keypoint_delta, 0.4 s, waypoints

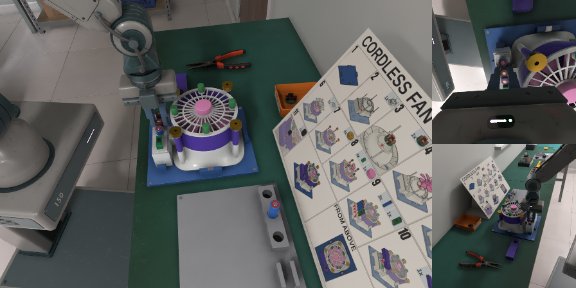R -156 472 451, 0 100 -1, 99 0 11, 17. Camera 542, -4 78 62, 100 5 0

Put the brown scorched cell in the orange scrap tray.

R511380507518499495485499492
